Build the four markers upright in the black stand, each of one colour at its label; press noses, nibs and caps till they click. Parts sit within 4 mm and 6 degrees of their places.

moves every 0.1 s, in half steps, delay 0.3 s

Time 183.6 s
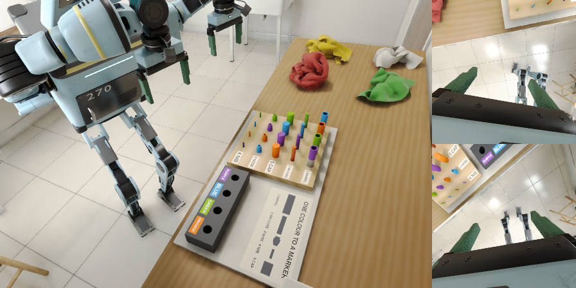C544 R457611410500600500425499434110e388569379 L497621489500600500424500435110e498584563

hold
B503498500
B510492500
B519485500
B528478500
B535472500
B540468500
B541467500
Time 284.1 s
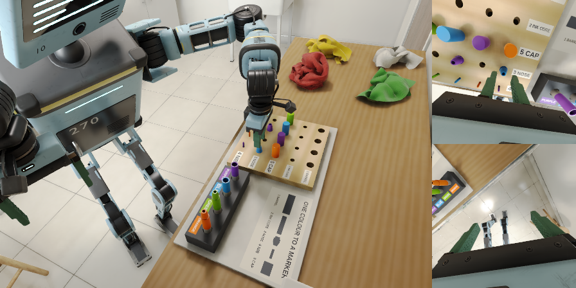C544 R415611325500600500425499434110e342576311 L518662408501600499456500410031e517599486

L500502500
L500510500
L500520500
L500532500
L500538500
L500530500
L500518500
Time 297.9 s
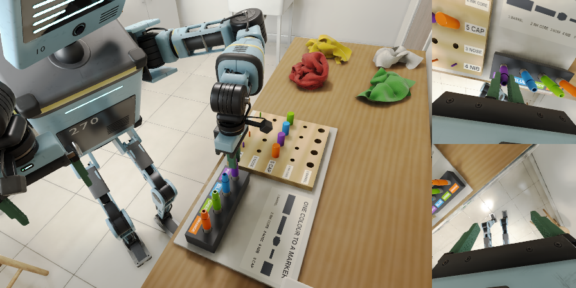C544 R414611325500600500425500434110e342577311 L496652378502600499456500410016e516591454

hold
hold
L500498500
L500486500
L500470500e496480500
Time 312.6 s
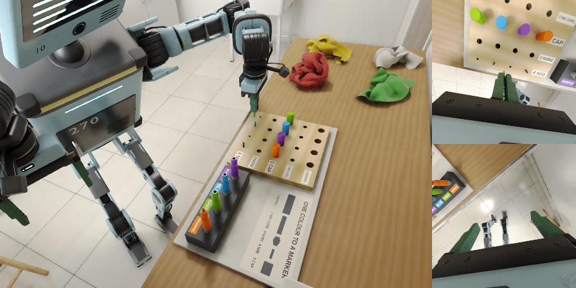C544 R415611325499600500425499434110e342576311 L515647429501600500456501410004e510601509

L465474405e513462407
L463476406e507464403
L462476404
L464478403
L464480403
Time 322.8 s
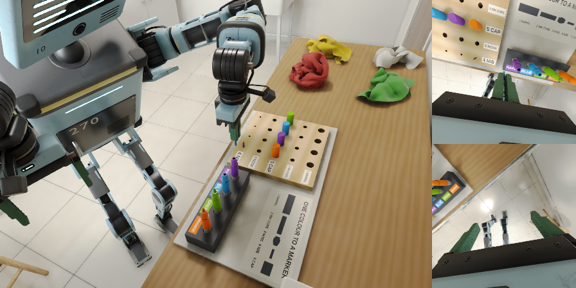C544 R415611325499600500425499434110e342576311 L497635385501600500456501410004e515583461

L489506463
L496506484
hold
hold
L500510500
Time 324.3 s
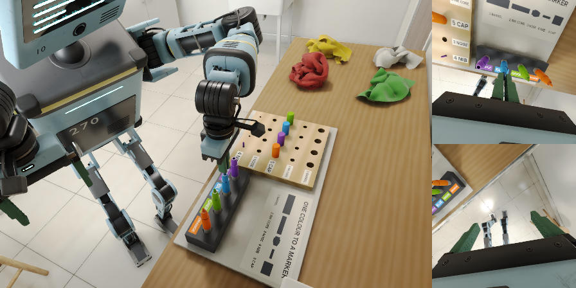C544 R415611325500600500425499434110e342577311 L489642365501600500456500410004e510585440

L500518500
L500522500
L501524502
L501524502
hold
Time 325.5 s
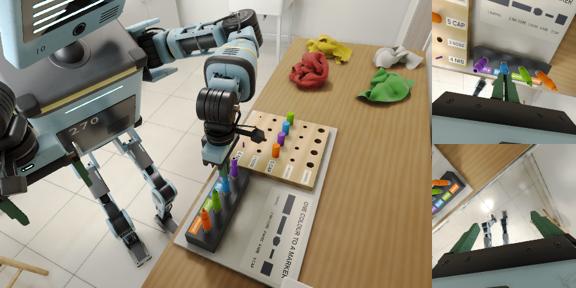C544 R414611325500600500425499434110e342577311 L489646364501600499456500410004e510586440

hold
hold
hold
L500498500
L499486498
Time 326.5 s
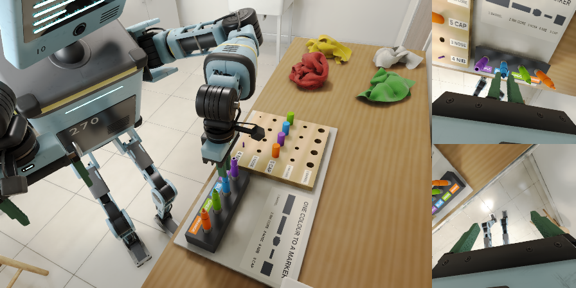C544 R415611325499600500425499434110e342577311 L490643365501600500456500410014e510585440

L527520592e527510592
L529534596500500500506
L526544595
L526548595
L527552592
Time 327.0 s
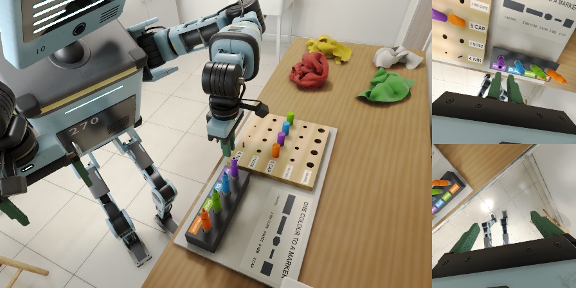C544 R415611325500600500425500434110e342576311 L494639379502600499456500410014e514583455

L527556588
L524560578
L518560567e492532570
L511550546e492518540
L507534521
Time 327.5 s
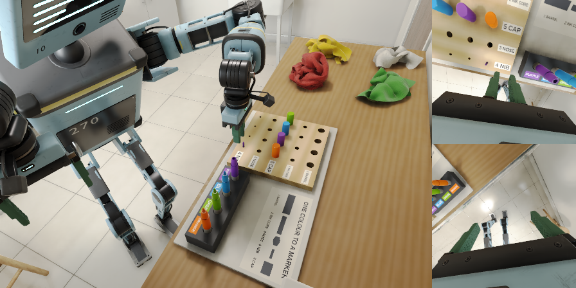C544 R415611325500600500425500434110e342576311 L502652404502600499456500410020e517593481

L503518505
hold
L500500500
hold
L500500500
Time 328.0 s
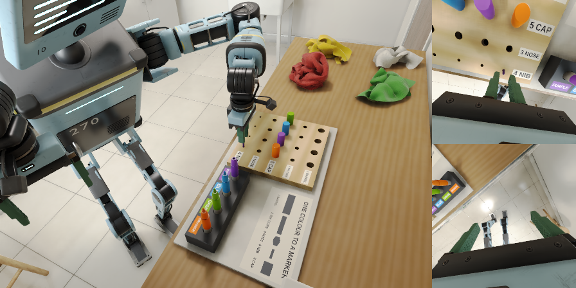C544 R415611325500600500425500434110e342577311 L505663414501600499456500410020e516599491

L500510500
L501520502
L501524502
L501522502
L500518500
L500510500
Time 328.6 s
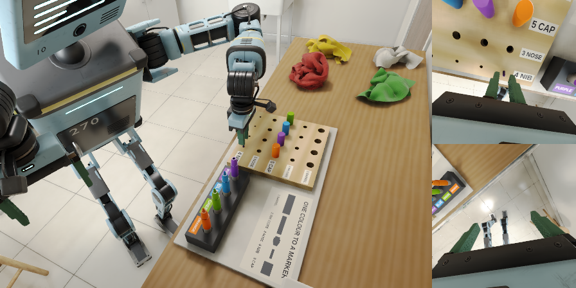C544 R415611325499600500425499434110e342577311 L505667414501600499456500410020e516600491

L500504500
hold
L500500500500500500480
hold
hold
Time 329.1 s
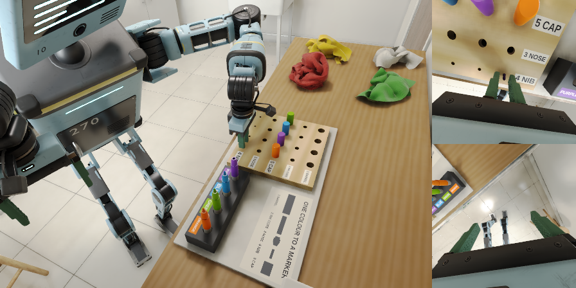C544 R415611325499600500425499434110e342577311 L505669414501600499456500410020e516601491

hold
L500498500
L500488500
L499472498
L498448496
L498428492
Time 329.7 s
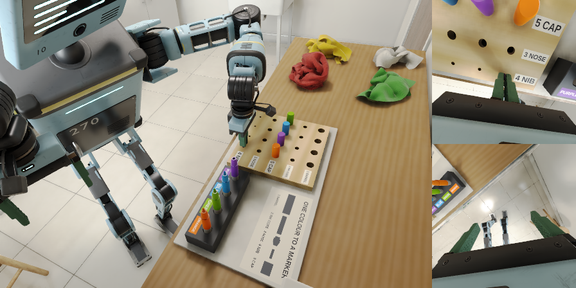C544 R415611325499600500425499434110e342577311 L505669414501600499456500410004e516601491

L494422472e502466474
L488420448501500502500e506458447
L485426429e505454429
L483434421e501456422
L482440416e497460413
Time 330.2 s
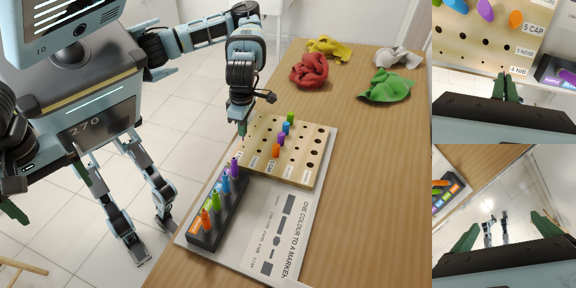C544 R415611325499600500425499434110e342577311 L505654412502600499456500410004e516596489

L483446414e492464413
L482458416e488470418
L482468424e484474424
L487486446e490490447
L494500467e495500469
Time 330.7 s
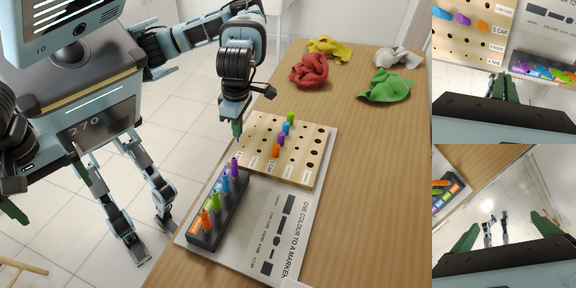C544 R415611325499600500425499434110e342576311 L500637391501600500456501410004e516584467

L500506487
hold
L500502500
hold
hold
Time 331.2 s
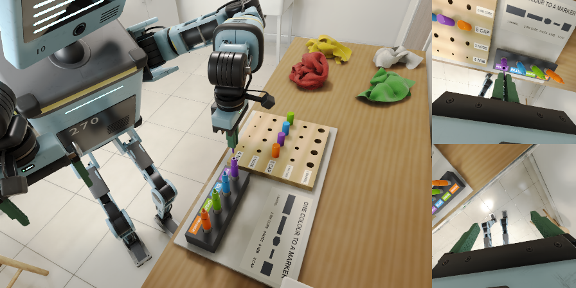C544 R415611325499600500425499434110e342577311 L496633378501600500456500410004e513581454

hold
L501510502
L501518502
L500520500
L500518500
L500520500
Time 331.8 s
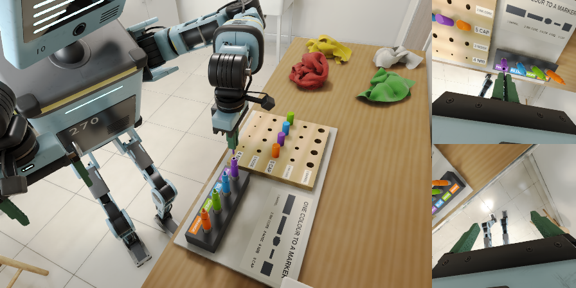C544 R415611325500600500425499434110e342577311 L496635378501600500456500410004e513582454

L500522500
L500526500
L500528500
L500528500
L501524502
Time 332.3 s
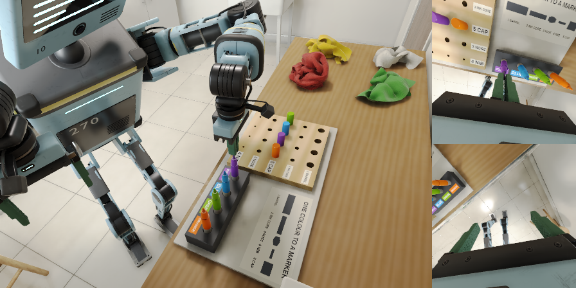C544 R415611325500600500425499434110e342577311 L496640378501600500456500410004e514585454

L500520500
L500518500e500500500
L500524500
L501526502502500499500
hold
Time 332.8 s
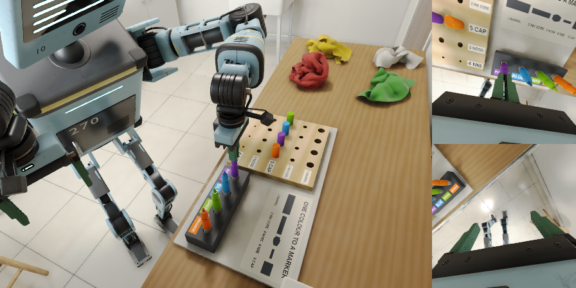C544 R414611325500600500425500434110e342577311 L496646378501600499456500410004e515587454

hold
L501518502
L501508502
L501504502
L501502502501500502510
hold
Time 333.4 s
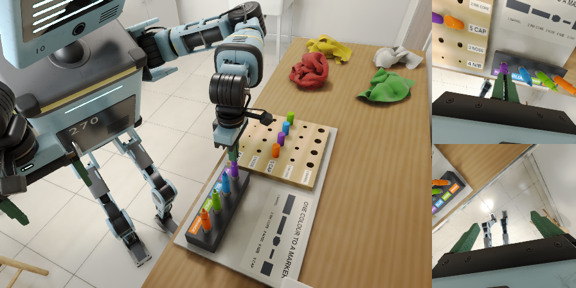C544 R414611325500600500425500434110e342577311 L496646378502600499456500410004e515587454

L500500500
hold
L500496500
L500486500
L500472500
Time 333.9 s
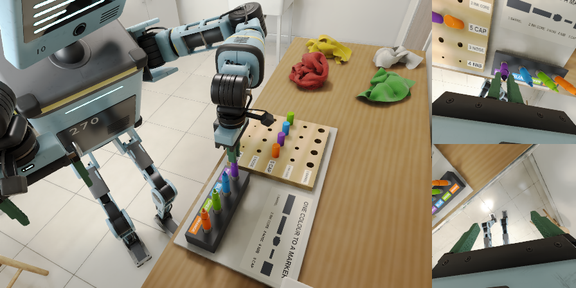C544 R415611325499600500425499434110e342577311 L496646378501600500456500410014e515587454

L504462503
L511462508
L532482526
L555504543e509504550
L570526553
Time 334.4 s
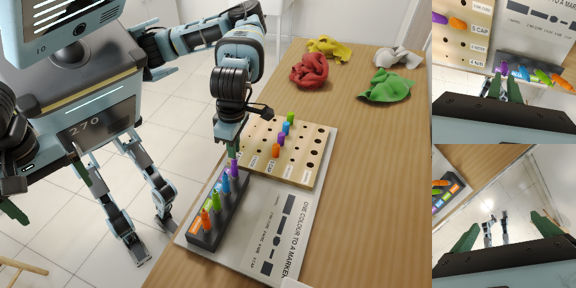C544 R415611325500600500425499434110e342577311 L497641378501600500456500410014e514585455

L576536557500500500522
L578546560
L577550559
L569554552
L558552544e501522536
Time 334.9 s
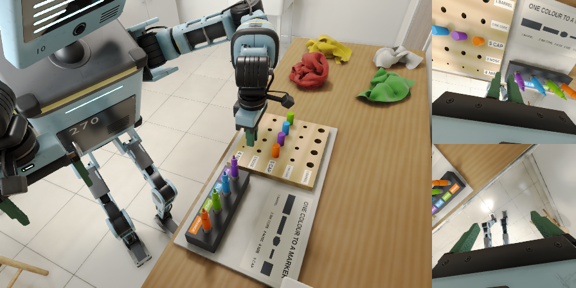C544 R415611325500600500425500434110e342577311 L512642389501600500456500410015e517588467

L541542530e500514525
L522528515499500498500e500510513
L507514505
L501506502
hold
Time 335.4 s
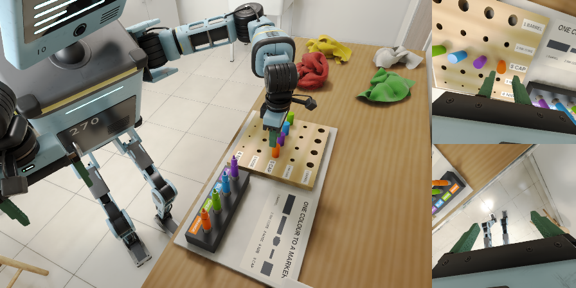C544 R415611325499600500425499434110e342577311 L529656401501600499456500410036e518596479

hold
L500510500
L500522500
L500536500
L500544500
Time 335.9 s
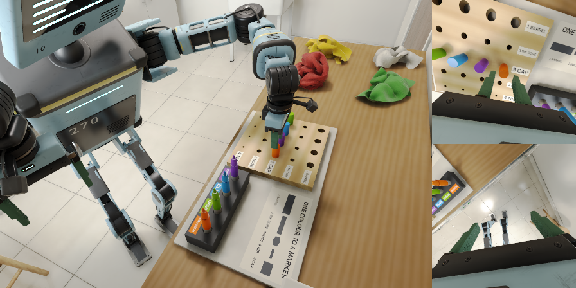C544 R415611325499600500425499434110e342576311 L530658402501600499456500410036e518596479

L500536500
L500524500
hold
hold
L500500500502500499464
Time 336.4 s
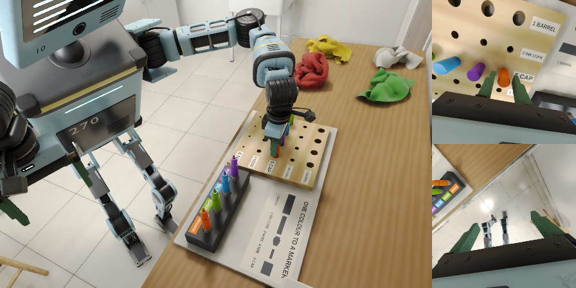C544 R415611325499600500425499434110e342576311 L530667401501600499456500410036e518600479

hold
L500500500500500500500
hold
L500498500
L500486500
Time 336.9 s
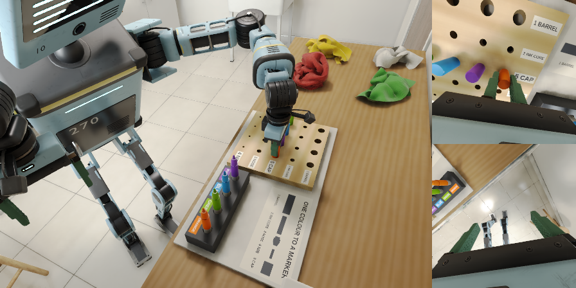C544 R415611325500600500425499434110e342576311 L530668401501600500456500410023e518600478

L499470498
L493454490e498478492
L483444477e498472483
L465440455e499472460
L449444434e498470445
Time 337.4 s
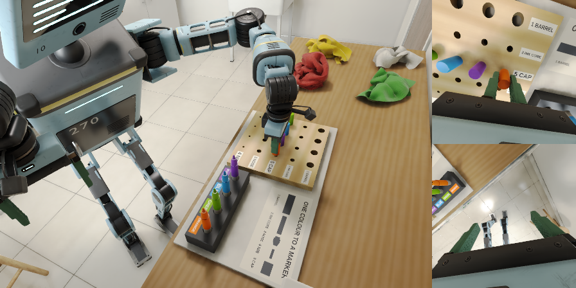C544 R415611325499600500425499434110e342576311 L530663401501600499456500410023e518599479

L441450425e494468430
L440454421
L437458420
L437462420
L434464420e476474422
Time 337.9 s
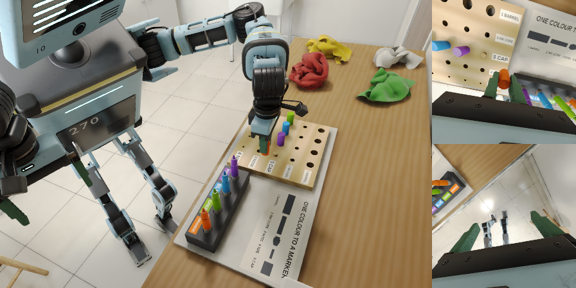C544 R415611325499600500425499434110e342576311 L517649387502600500456501410023e517591467

L434466420e470472419
L435468417e465478417
L434470415e459484415
L435474417e455490415
L433478418498500501500e448490416
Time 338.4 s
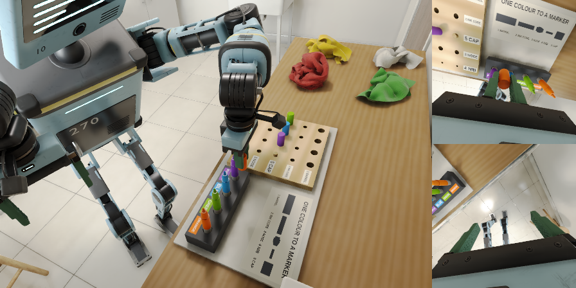C544 R415611325499600500425499434110e342577311 L499638365501600500456501410023e511584445

L436484419e443492419
L442492426
L458506448
L479514473
L492510489
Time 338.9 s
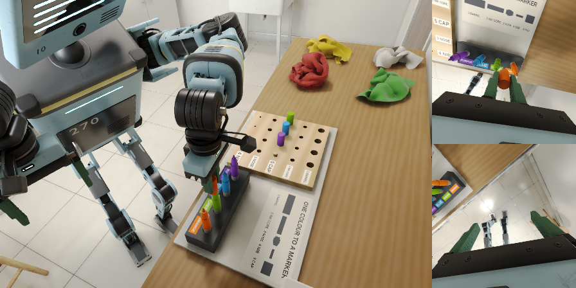C544 R415611325499600500425499434110e342577311 L481633343501600500456500410023e498581422

hold
hold
hold
L501508502
L501516502
L502526499
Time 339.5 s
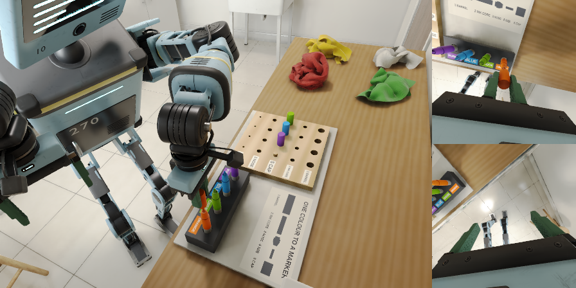C544 R415611325499600500425499434110e342577311 L476635338501600500456500410023e492583415

L502534499
L500538500
L498536501
L500532500
L500528500e502508499
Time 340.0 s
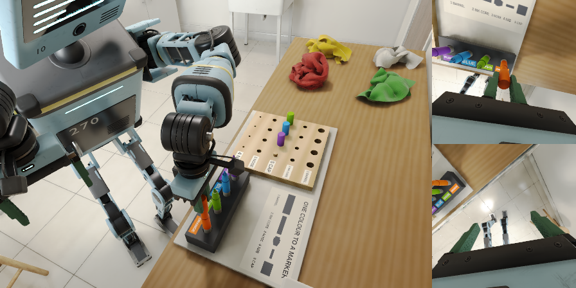C544 R415611325500600500425499434110e342577311 L476641338501600500456500410023e493586414

L500522500e499500498
L500518500e501506497
L500522500
L501526502
L501526502
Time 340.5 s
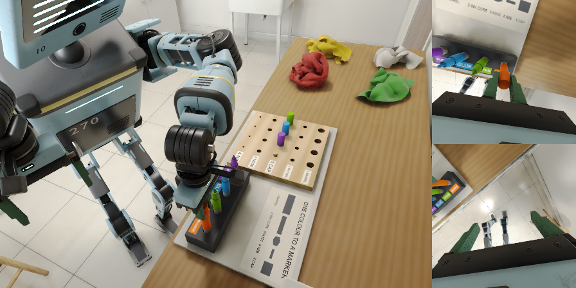C544 R414611325500600500425499434110e342576311 L476647338501600499456499410023e494588414

hold
L500526500
hold
L500524500
L500516500
L500508500
L500504500
L500502500502500499510
hold
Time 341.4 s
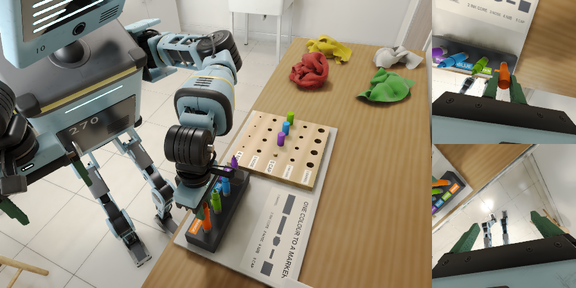C544 R414611325500600500425499434110e342577311 L476647338501600499456500410023e494589414

hold
hold
L500496500
L500484500
L500468500
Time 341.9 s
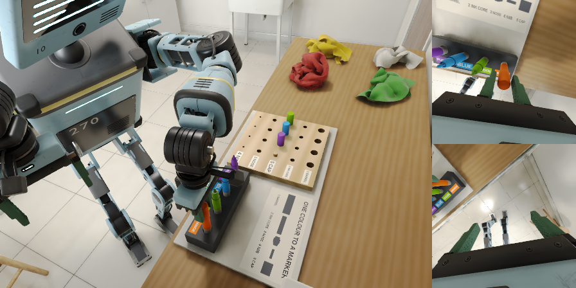C544 R415611325500600500425499434110e342577311 L476648338501600500456501410033e493589414

L500452500
L502442504
L512456518e508472523
L525476539
L542492561
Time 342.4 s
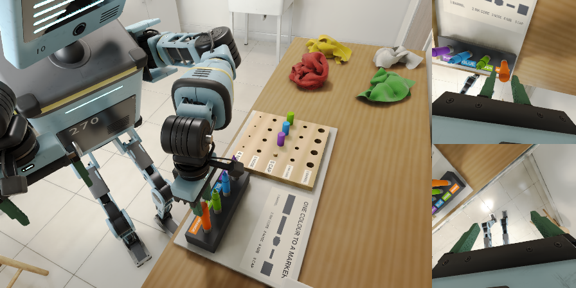C544 R415611325500600500425499434110e342576311 L476640338501600500456501410033e493586414

L554502580498500501504
L562508589e558498591
L561510592e548498590
L561510592502500499500
L562514590
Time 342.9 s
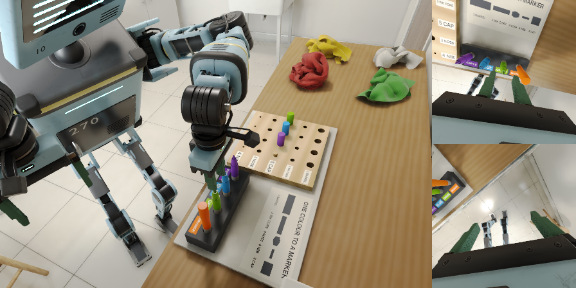C544 R415611325500600500425500434110e342577311 L487635353501600499456500410037e502582427

L563514591
L561516592e524514591
L560516590e518516593
L561516588e512516589
L562520590
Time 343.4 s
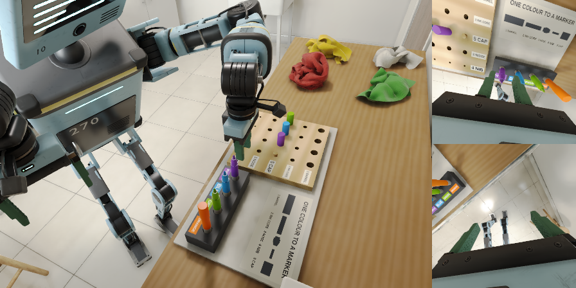C544 R415611325500600500425500434110e342577311 L504638377502600499456500410037e514585453

L562520589
L560520590
L559520589
L560522590e489526576
L562524589501500502500e485520569
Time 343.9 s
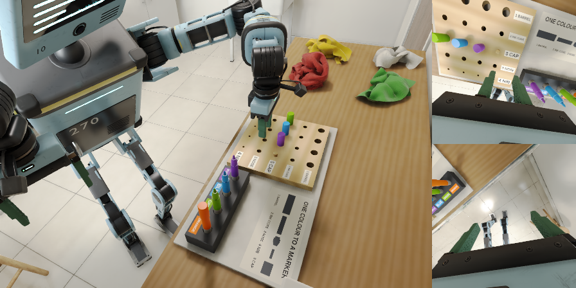C544 R415611325500600500425500434110e342577311 L522643401502600499456500410037e517590478

L561526588
L558530587
L555532582
L550532573
L535530552
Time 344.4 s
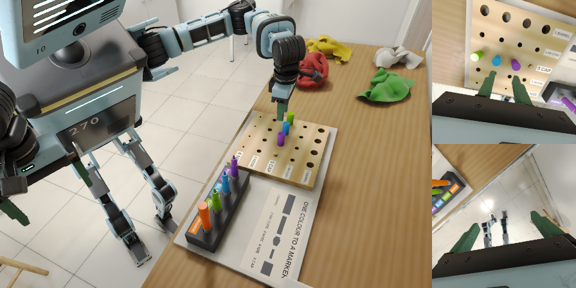C544 R415611325500600500425500434110e342577311 L539650425501600499456500410037e514597498

L517526527
L507514510
hold
L500500500
hold
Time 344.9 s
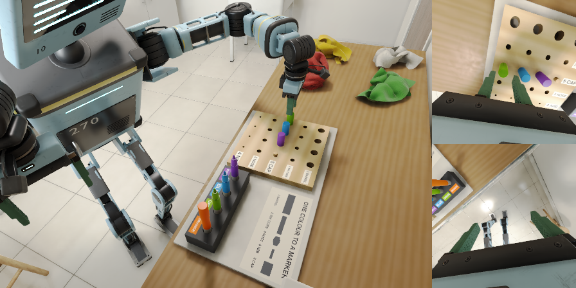C544 R415611325500600500425500434110e342577311 L549657439501600499456500410037e511603508

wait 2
L500510500499500498500
L500522500
L498536501499500498500
L500542500
L501536502
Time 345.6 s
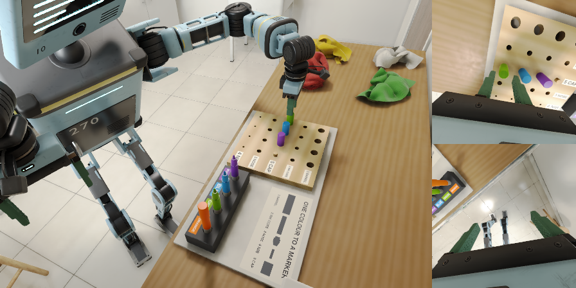C544 R415611325500600500425499434110e342577311 L549658439502600499456500410037e510603508

L500522500
L500510500
hold
hold
L500500500502500499463
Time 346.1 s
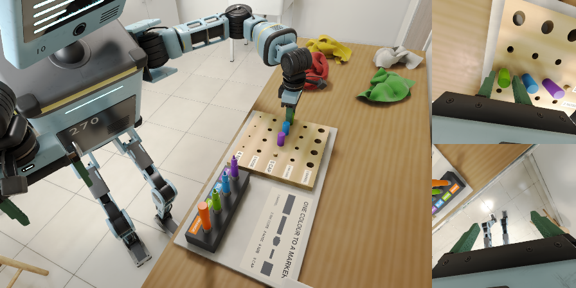C544 R415611325499600500425499434110e342577311 L549667439502600498456500410037e510605508

hold
hold
hold
L500498500
L500488500
